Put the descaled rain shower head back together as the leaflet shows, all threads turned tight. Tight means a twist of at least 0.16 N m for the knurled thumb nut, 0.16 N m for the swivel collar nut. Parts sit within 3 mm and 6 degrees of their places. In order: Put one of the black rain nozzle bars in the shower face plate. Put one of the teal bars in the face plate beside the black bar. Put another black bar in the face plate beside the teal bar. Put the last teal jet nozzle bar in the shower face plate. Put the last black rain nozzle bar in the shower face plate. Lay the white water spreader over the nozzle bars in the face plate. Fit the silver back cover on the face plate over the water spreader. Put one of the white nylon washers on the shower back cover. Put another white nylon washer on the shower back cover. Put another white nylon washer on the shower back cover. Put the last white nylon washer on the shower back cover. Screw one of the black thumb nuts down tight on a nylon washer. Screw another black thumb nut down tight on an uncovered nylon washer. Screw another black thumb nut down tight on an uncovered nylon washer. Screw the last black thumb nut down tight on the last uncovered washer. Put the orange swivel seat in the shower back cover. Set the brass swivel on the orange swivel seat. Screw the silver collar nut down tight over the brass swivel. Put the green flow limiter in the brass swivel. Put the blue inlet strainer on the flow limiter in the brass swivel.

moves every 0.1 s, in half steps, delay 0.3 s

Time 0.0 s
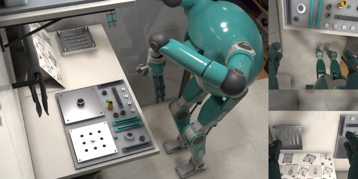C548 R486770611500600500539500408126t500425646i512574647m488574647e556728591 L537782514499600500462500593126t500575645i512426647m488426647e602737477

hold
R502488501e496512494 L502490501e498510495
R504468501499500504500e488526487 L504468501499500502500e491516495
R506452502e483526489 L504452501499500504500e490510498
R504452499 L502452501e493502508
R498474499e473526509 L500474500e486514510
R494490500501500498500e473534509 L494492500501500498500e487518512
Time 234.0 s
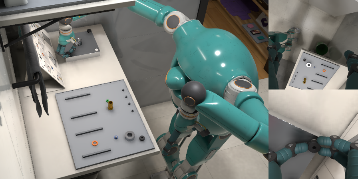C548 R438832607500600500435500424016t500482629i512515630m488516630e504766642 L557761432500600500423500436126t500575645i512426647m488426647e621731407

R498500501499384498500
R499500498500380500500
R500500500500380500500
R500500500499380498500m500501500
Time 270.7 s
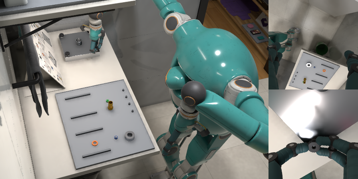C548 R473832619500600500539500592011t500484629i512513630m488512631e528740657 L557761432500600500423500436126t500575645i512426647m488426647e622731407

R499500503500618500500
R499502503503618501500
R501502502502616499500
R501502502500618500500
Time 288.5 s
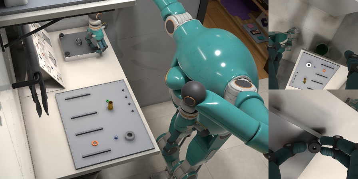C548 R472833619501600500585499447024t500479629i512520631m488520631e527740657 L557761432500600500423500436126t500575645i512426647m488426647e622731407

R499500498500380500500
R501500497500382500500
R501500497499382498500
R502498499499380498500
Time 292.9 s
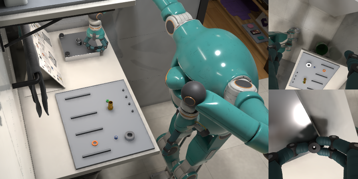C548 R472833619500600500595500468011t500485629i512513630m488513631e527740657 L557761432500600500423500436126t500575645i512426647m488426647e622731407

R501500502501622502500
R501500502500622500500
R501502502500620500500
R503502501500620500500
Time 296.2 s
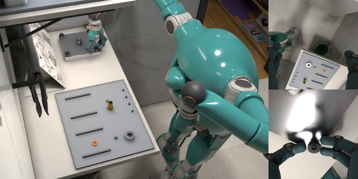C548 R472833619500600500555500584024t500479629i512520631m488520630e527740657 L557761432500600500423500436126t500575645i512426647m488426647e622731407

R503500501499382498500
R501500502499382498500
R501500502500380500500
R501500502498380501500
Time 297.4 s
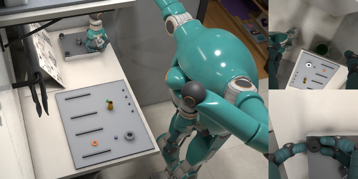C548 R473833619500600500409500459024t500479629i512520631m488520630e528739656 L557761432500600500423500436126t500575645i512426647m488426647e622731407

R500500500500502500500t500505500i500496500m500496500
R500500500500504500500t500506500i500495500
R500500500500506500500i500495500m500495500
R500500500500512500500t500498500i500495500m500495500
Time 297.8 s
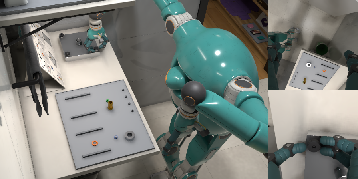C548 R473833619500600500411500455024t500479629i512520631m488520630e528739656 L557761432500600500423500436126t500575645i512426647m488426647e622731407

R500500500500552500500i500499500m500495500
R499502498500594500500t500502498i500498498m500499499
R499502498500616500500t500509496i500494497m500495497
R500500500500620500500t500514492i500490494m500491494
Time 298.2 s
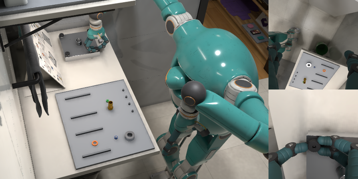C548 R473833619500600500407500464016t500482630i512515631m488515631e528739656 L557761432500600500423500436126t500575645i512426647m488426647e622731407

R500500500501620502500t500513492i500490494m500490494
R497500499501620502500t500514493i500488495m500489495
R497498499500620500500t500513493i500489495
R497498499500620500500
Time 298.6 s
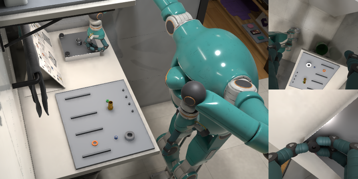C548 R473833619500600500411500545011t500484628i512513629m488513629e528739656 L557761432500600500423500436126t500575645i512426647m488426647e622731407

R496500500500620500500
R496500500501620502500
R496500501501622502500
R498500501500622500500
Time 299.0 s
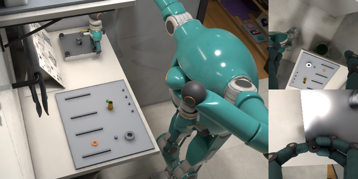C548 R473833619500600500479500598011t500485628i512513630m488512630e528740656 L557761432500600500423500436126t500575645i512426647m488426647e622731407

R498500501500620500500
R498500501500620500500
R499500503500620500500
R499500503500620500500
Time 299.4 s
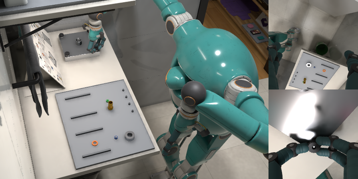C548 R472833619500600500563500578011t500485628i512513630m488512630e527740657 L557761432500600500423500436126t500575645i512426647m488426647e622731407

R499500503500620500500
R499500503500620500500
R499500503500622500500
R501500502502620499500
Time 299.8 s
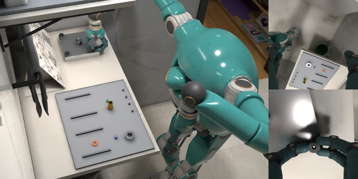C548 R472833619500600500600500501011t500485628i512513630m488512630e527740657 L557761432500600500423500436126t500575645i512426647m488426647e622731407

R501500502502620499500
R501500502501620502500
R501500502501620502500
R503500501500620500500
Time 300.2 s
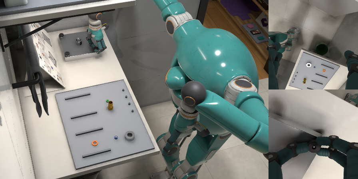C548 R472833619500600500563500423010t500485628i512513630m488512630e527740657 L557761432500600500423500436126t500575645i512426647m488426647e622731407

R503500501500620500500
R503500501500614500500
R501500502500572500500
hold
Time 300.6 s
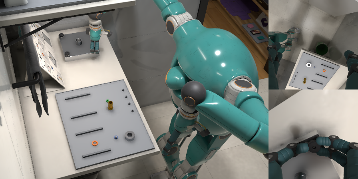C548 R473833620500600500480500402011t500485628i512513630m488513630e527740656 L557761432500600500423500436126t500575645i512426647m488426647e622731407

R500500500
hold
hold
hold
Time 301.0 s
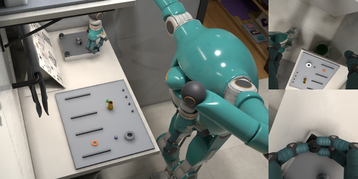C548 R473833619500600500442500419011t500485628i512513630m488513630e528739656 L557761432500600500423500436126t500575645i512426647m488426647e622731407

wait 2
R500500500500500500500t500509495i500492497m500492496
Rt500503499i500498499m500497499
Rt500499500i500501500m500501500
Rt500498500i500502500m500502500
Rt500497500i500503500m500503500
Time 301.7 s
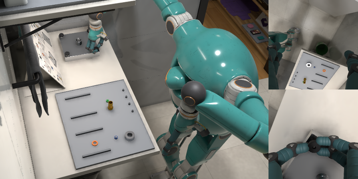C548 R473833619500600500442500418011t500485629i512513630m488513630e528739656 L557761432500600500423500436126t500575645i512426647m488426647e622731407

R501498502t500496500i500505500m500504500
R499484503t500493500i500508500m500507500
R500470494500498500500t500496500i500508500
R502464465500488500500i500504500
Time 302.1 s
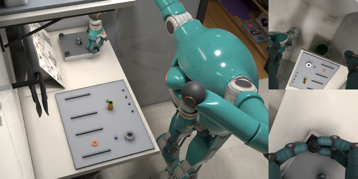C548 R473833619500600500442500418017t500481629i512516630m488516630e528739656 L557761432500600500423500436126t500575645i512426647m488426647e622731407

R505468434500476500500i500501500m500501500
R503478407500464500500i500499500
R503488390500456500500
R504494383500454500500
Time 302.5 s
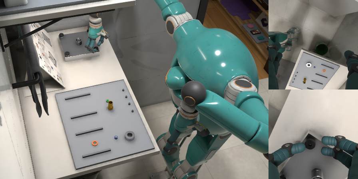C548 R473827615500600500447500415029t500477629i512523630m488522630e528737655 L557761432500600500423500436126t500575645i512426647m488426647e622731407

R506496380500452500500
R507496379500452500500
R506498382500454500500
R506500382500452500500
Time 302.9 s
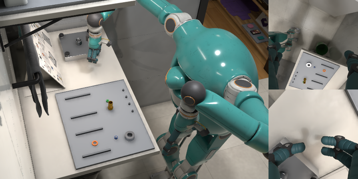C548 R474824591500600500477500403028t500477629i512522630m488522630e518762655 L557761432500600500423500436126t500575645i512426647m488426647e621731407

R506502382500452500500
R506502382500454500500e444512404
R506504382499454498500e449498402
R507502384497454499500e457496399
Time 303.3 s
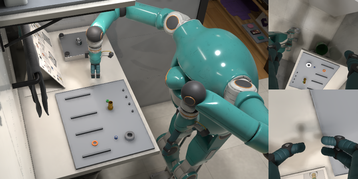C548 R476824563500600500517500401028t500477629i512522630m488522630e499780632 L557761432500600500423500436126t500575645i512426647m488426647e621731407

R507506384498454501500e465492398
R506504382498452501500e472492393
R506504382498452501500
R506508382500452500500
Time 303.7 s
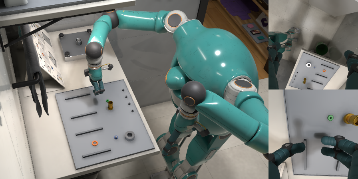C548 R477825537500600500549500413028t500477629i512522630m488522630e489779610 L557761432500600500423500436126t500575645i512426647m488426647e621731407

R504508381500454500500
R506508382498454501500
R507510384498452501500
R507514384498452501500
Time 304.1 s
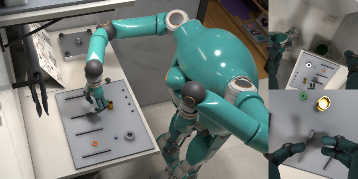C548 R479826515501600501574500433028t500477629i512522630m488522630e487779591 L557761432500600500423500436126t500575645i512426647m488426647e621731407

R505518391498456501500
R504522415498468501500
R503524441499482503500
R500518472
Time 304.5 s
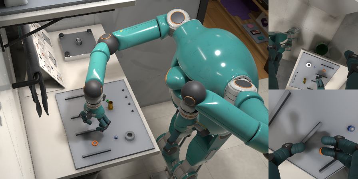C548 R480829490501600501592499462028t500477629i512522630m488522630e490777566 L557761432500600500423500436126t500575645i512426647m488426647e621731407

R501506491
hold
R500500500
hold
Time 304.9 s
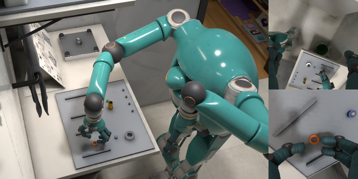C548 R481833479500600500596500473028t500477629i512522630m488522630e496777552 L557761432500600500423500436126t500575645i512426647m488426647e622731407

R500502500
R499516498
R499530498
R499534498
R499528498
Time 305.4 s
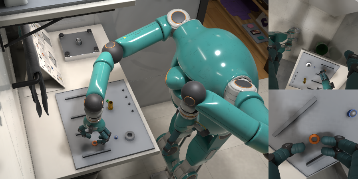C548 R481833479500600500596500473028t500477629i512522630m488522630e496777552 L557761432500600500423500436126t500575645i512426647m488426647e622731407

R500516500
hold
R500500500
hold
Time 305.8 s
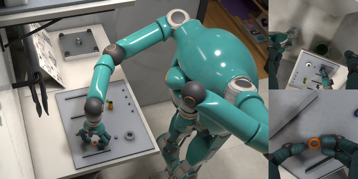C548 R481839479500600500596500473028t500477629i512522630m488522630e497780552 L557761432500600500423500436126t500575645i512426647m488426647e622731407

Rt500504500i500496500m500496500
Rt500505500i500495500m500495500
R500502500
Rt500503500i500495500m500495500
Ri500495500m500495500
